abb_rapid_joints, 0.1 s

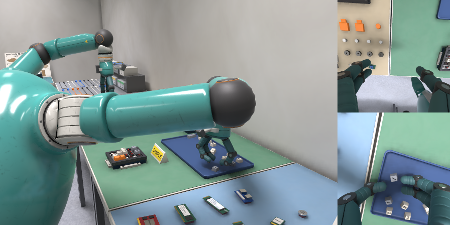R joints 99 94 -68 112 98 -85 -43, 471 -343 27, -1 -1 -100, 8 100 -1, 27, tips 0 -23 129, 12 21 130, -12 21 130. L joints 130 75 -73 108 -69 99 -49, 473 186 172, 1 0 -100, -41 -91 0, 97, tips 0 58 145, 12 -57 146, -12 -57 147. Torso joints 342. Base. Camera -238 -799 417, 71 65 -26, 67 -74 -3
T_ROB_R: MoveAbsJ [99.1,94.0,-67.7,112.4,98.2,-84.9,-42.6], vmax, fine, tool0;
T_ROB_R: g_MoveTo 26.8;
T_ROB_R: Set_thumb [0.0,-22.8,129.5];
T_ROB_R: Set_index [11.5,20.9,130.4];
T_ROB_R: Set_middle [-11.5,21.4,130.4];
T_ROB_L: MoveAbsJ [129.7,74.8,-73.0,108.4,-68.8,98.8,-49.3], vmax, fine, tool0;
T_ROB_L: g_MoveTo 97.5;
T_ROB_L: Set_thumb [0.0,57.6,145.2];
T_ROB_L: Set_index [11.5,-57.4,146.3];
T_ROB_L: Set_middle [-11.5,-56.6,146.8];
Set_torso [341.7];
Set_base [0.0,0.0,0.0];

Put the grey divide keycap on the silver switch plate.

T_ROB_R: MoveAbsJ [99.2,93.3,-69.4,111.8,97.4,-83.6,-42.7], vmax, fine, tool0;
T_ROB_R: g_MoveTo 20.0;
T_ROB_R: Set_thumb [0.0,-19.3,129.5];
T_ROB_R: Set_index [11.5,16.4,130.4];
T_ROB_R: Set_middle [-11.5,16.9,130.4];
T_ROB_L: MoveAbsJ [129.6,74.8,-73.0,108.4,-68.9,98.7,-49.3], vmax, fine, tool0;
T_ROB_L: g_MoveTo 97.8;
T_ROB_L: Set_thumb [0.0,58.4,146.0];
T_ROB_L: Set_index [11.5,-57.4,146.2];
T_ROB_L: Set_middle [-11.5,-57.4,147.0];
Set_base [0.1,0.0,0.0];
